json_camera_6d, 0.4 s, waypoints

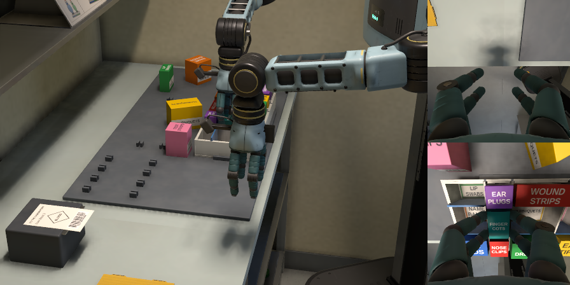R 43 -63 1761, 0 90 43, 20 -43 88, 32, tips 19 -24 131, 19 24 131, -19 25 130, -19 -24 131. L 65 76 1362, 0 90 44, 22 -43 87, 49, tips 19 33 131, 19 -32 131, -19 -32 131, -19 32 131. Base. Camera 810, 0 -89 -45
{"right": {"position": [0.043, -0.063, 1.761], "rotation": [-0.979, -0.086, 0.185, 0.204, -0.426, 0.881], "gripper": 0.032, "thumb": [0.019, -0.024, 0.131], "index": [0.019, 0.024, 0.131], "middle": [-0.019, 0.025, 0.130], "ring": [-0.019, -0.024, 0.131]}, "left": {"position": [0.065, 0.076, 1.362], "rotation": [-0.975, -0.099, 0.197, 0.221, -0.433, 0.874], "gripper": 0.049, "thumb": [0.019, 0.033, 0.131], "index": [0.019, -0.032, 0.131], "middle": [-0.019, -0.032, 0.131], "ring": [-0.019, 0.032, 0.131]}, "base": [0.000, 0.000, 0.000]}

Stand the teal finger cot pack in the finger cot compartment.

{"right": {"position": [0.042, -0.073, 1.757], "rotation": [-0.981, -0.083, 0.178, 0.196, -0.427, 0.883], "gripper": 0.035, "thumb": [0.019, -0.027, 0.131], "index": [0.019, 0.026, 0.131], "middle": [-0.019, 0.027, 0.131], "ring": [-0.019, -0.026, 0.131]}, "left": {"position": [0.065, 0.076, 1.362], "rotation": [-0.975, -0.099, 0.197, 0.221, -0.434, 0.874], "gripper": 0.049, "thumb": [0.019, 0.032, 0.131], "index": [0.019, -0.033, 0.131], "middle": [-0.019, -0.032, 0.131], "ring": [-0.019, 0.032, 0.131]}, "base": [0.000, 0.000, 0.000]}
